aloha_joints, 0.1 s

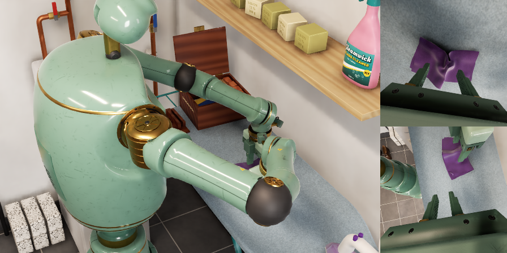R joints 101 70 -116 127 -104 57 -57, 368 -219 1008, 9 43 -90, 99 5 12, 26. L joints 67 -2 -79 70 96 -110 108, 453 -55 924, 0 0 -100, 7 -100 0, 66. Torso joints 403. Base. Camera -268 -1173 2016, 33 75 -58, 91 -41 -1
[1.164, -0.028, -1.383, 1.219, 1.680, -1.926, 1.888, 0.60, 1.767, 1.213, -2.033, 2.212, -1.812, 0.993, -0.992, 0.24, 0.403, 0.000, 0.000, 0.000]

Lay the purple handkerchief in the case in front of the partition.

[1.135, -0.039, -1.391, 1.191, 1.635, -1.889, 1.833, 0.60, 1.767, 1.213, -2.033, 2.212, -1.812, 0.993, -0.992, 0.24, 0.403, 0.000, 0.000, 0.000]
